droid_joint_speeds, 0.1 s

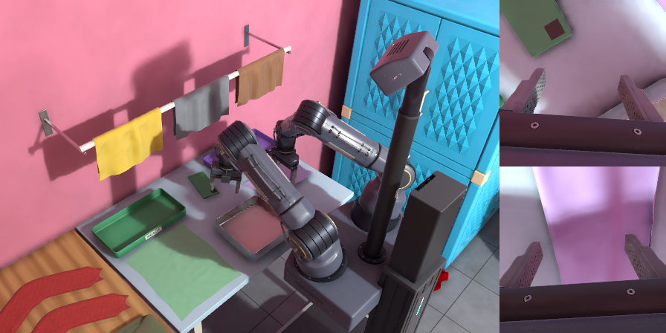R joints -46 72 -62 98 -125 -48 61, 485 -146 47, 0 0 -100, 100 -6 0, 93. L joints -7 56 7 85 -42 44 -6, 563 94 70, 14 0 -99, -72 -69 -10, 82. Torso joints 511. Base. Camera -486 996 1351, 54 -53 -65, -69 -72 2

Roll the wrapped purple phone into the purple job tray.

[0.00, 0.02, 0.02, 0.00, 0.02, 0.02, 0.00, 0.15, -0.01, -0.01, -0.03, 0.03, 0.00, -0.04, 0.07, 0.25, 0.000, 0.000, 0.000, 0.00]
